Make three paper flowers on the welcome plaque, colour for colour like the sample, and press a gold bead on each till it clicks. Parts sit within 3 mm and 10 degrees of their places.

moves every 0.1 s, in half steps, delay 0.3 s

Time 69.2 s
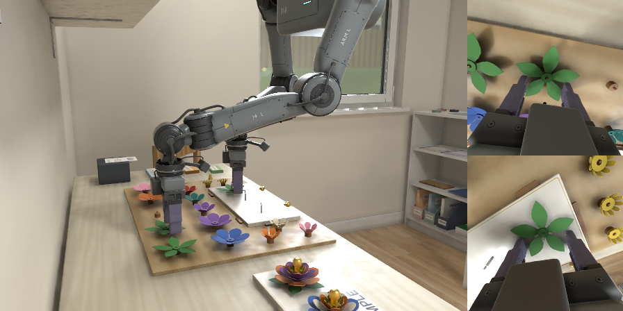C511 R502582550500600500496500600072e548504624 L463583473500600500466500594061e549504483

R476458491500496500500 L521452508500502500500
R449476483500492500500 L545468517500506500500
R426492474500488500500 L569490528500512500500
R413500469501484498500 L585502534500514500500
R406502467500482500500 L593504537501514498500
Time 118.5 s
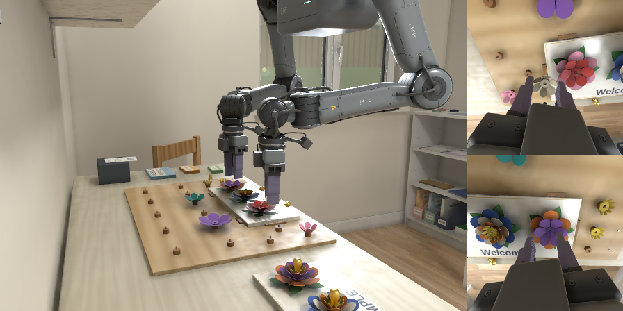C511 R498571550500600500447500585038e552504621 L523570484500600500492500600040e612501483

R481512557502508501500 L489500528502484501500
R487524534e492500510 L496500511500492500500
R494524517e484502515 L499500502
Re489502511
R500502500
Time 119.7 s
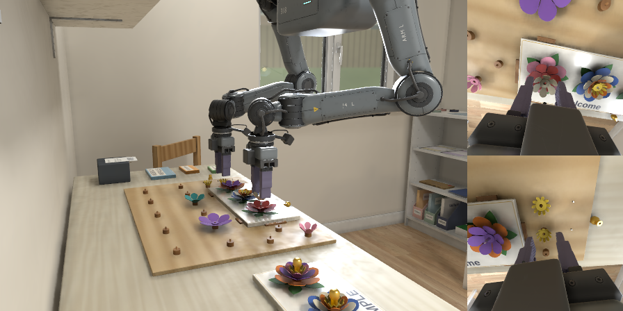C511 R490576575500600500455500590038e562501620 L518571497500600500464500593040e605504476

R500510500500512500500 L500518500
R499512502500512500500 L498512499
R500512500500510500500 L498506499
R501512498500506500500 L498502499502500494500
R501514498 L500502500504500491500
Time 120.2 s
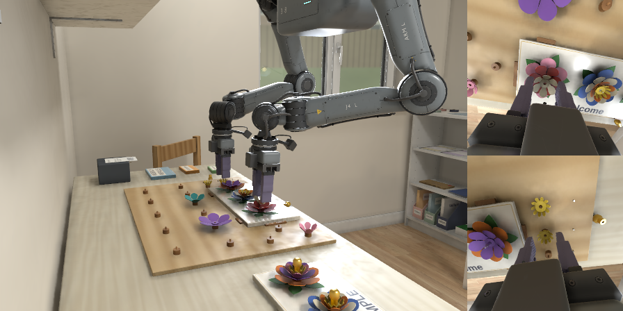C511 R490577574500600500461500592038e562501622 L518574497495600498464500593040e606503473

L499502502503500493500
hold
R500500500
hold
hold
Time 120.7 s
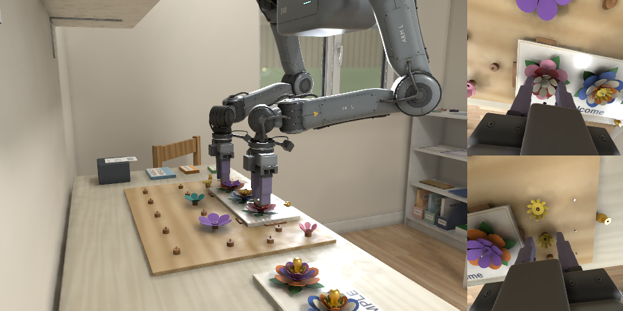C511 R490581574500600500466500594038e560501623 L518575497500600500464500593040e605504477

hold
L500504500
R500500500500500500491 L500508500500500500510
hold
hold
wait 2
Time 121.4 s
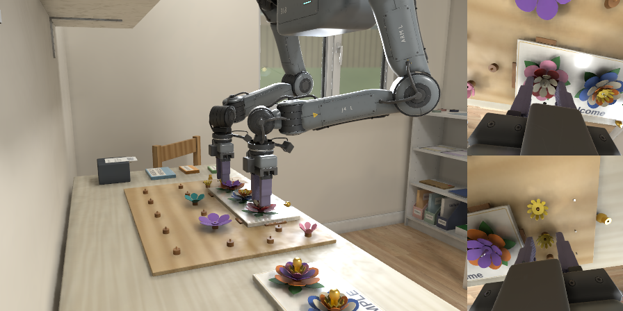C511 R490581574500600500466500594038e560501623 L518576497500600500464500593040e604504478

hold
R499496497 L501498498
R499480497 L504482495
R501462498 L511468487
R506452489 L525476469
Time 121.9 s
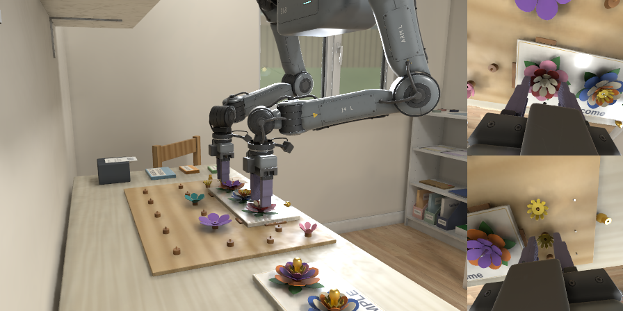C511 R490581574500600500466500594029e560501623 L518576497500600500464500593050e604504478

R510452474500498500500 L539490453500498500500
R519470445500492500500 L549498437500494500500
R528492421500488500500 L557502428500494500500
R533502406500488500500 L559504424500496500500
R536502400500488500500 L559504424500496500500
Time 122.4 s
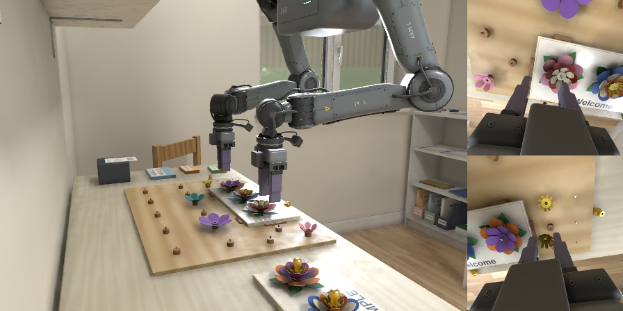C511 R492570570500600500465500594029e565501618 L524571489500600500463500593050e611502479

R536502398500488500500 L554504431498496499500
R537502396500488500500 L546506440498496499500
R538502394498488499500 L530518460
R535500396498488499500 L518528481
R536502398498488499500 L505520491
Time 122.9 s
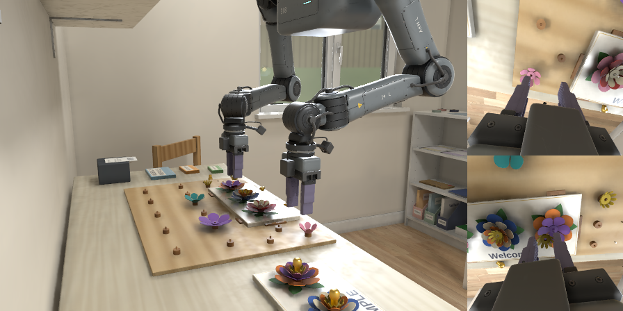C511 R501570543499600501454499589029e549505620 L540572469500600500459500591050e622495499

R538502394498486499500 L501506496
R537502396500486500500
R534500399500488500500
R530500415499490497500
R524500436499492497500
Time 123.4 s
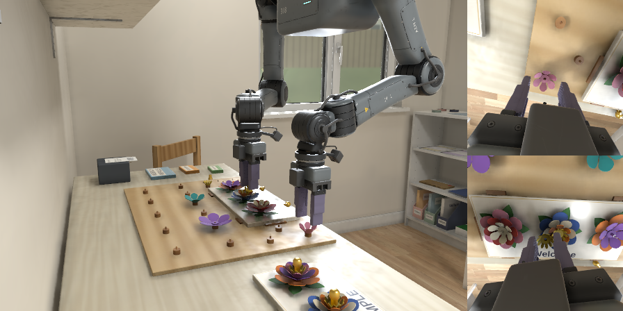C511 R511571514499600500443500582029e535509603 L543576465500600500459500591050e620494506

R513500466
hold
hold
hold
hold
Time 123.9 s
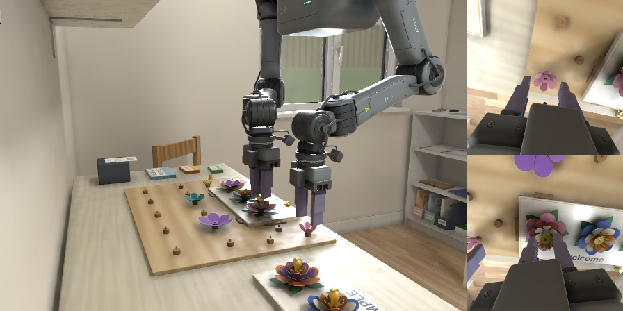C511 R517571497500600500438500578029e531508585 L543576465500600500459500591050e620494506

R502506501497500503500 L500504500
R504512501495498507500 L500508500
R503516503 L500512500
R500516500 L498512499
R500512500 L501512498
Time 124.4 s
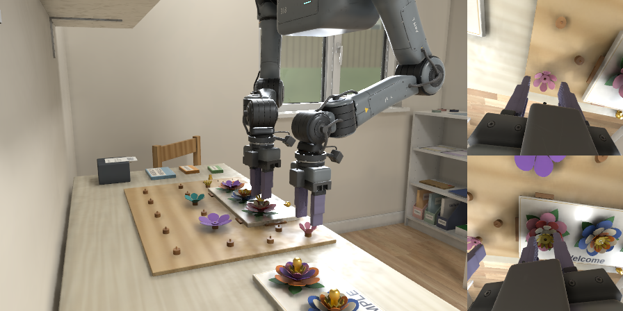C511 R518572497499600499438500578029e531508586 L543577465500600500459500591050e620494506

L500510500
R500502500501500496500 L500510500
R500502500505500493500 L500508500
hold
hold
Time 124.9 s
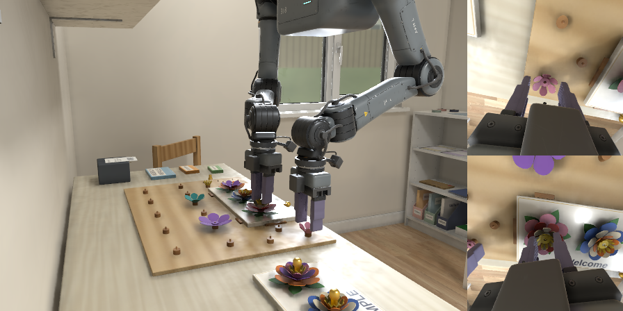C511 R518575497497600498437500578029e528508587 L543580465500600500459500591050e619495505

hold
hold
R498500499500500500509 L500500500500500500490
hold
hold
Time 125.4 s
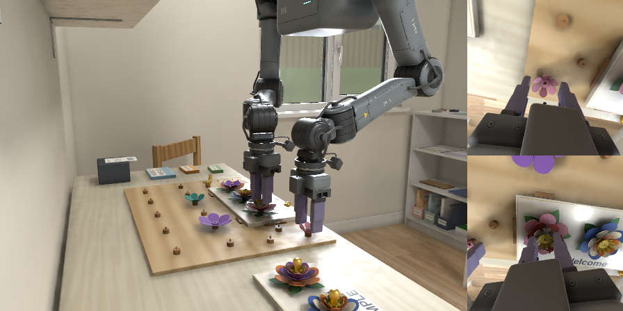C511 R518575497500600500437500578029e530508585 L543580465500600500459500591050e619495505

hold
hold
hold
R500498500
R495486507 L500486500
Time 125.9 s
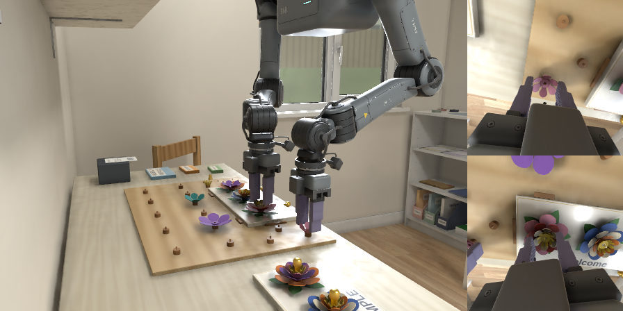C511 R518575497500600500437500578038e530508585 L543581465500600500459500591041e619495505

R488472515 L500468500
R470476534500502500500 L495456507
R452490553500504500500 L492450514
R437496566500504500500 L480462535
R431498575500504500500 L467484558
R428498578502506501500 L457498576500502500500
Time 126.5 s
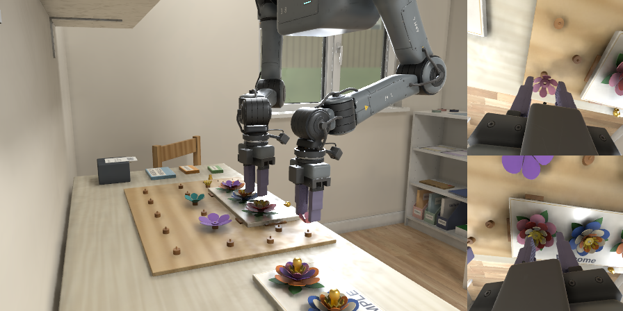C511 R513570502500600500438500578038e532508589 L543573466500600500459500591040e620494505

R426498577502506501500 L454502587
R424496576500504500500 L454502589502502501500
R428496578500504500500 L451502591502502501500
R428498578502506501500 L450502592
R426498577501506503500e508500496 L451500591500502500500
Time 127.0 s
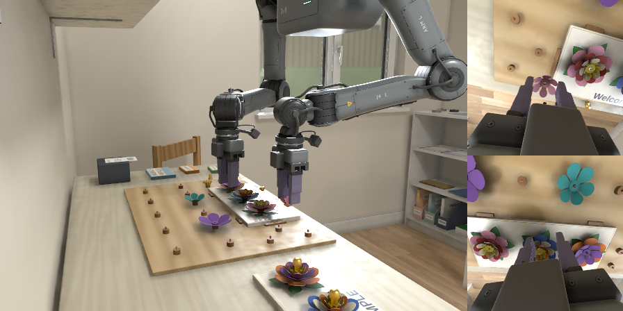C511 R493570523500600500442500581038e536509600 L533570484500600499460501591040e622496484

R427496575499504502500e504500489 L451500591502504501500
R426496577500504500500e500498487 L451500591
R428498578500506500500e492500486 L450500592503502499500
R429498576502506501500e484502485 L449502590500502500500
R437496564502504501500 L451500591500502500500
